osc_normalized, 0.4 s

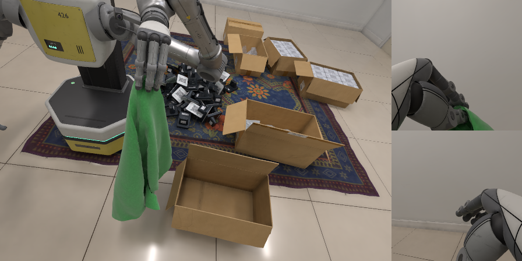R 539 -73 532, 27 71 -65, 93 -3 35, 104, tips 9 -10 133, 25 112 135, 7 113 135, -11 113 131. L 537 435 815, 66 2 -75, -72 -28 -64, 0, tips 17 -41 135, 26 -54 136, 6 -54 136, -11 -51 132. Camera 868 533 1071, -65 6 -75, -7 99 14

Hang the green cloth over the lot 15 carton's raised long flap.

[-0.001, 0.004, 0.001, 0.000, 0.000, 0.001, -1.00, 0.000, 0.000, 0.000, 0.000, 0.000, 0.000, 0.000, 0.000, 0.000, 0.000, 0.000, 0.000, -0.241, 0.629, 0.076, 0.020, -0.015, 0.271, 1.00, 0.000, 0.000, 0.000, 0.000, 0.000, 0.000, 0.000, 0.000, 0.000, 0.000, 0.000, 0.000]
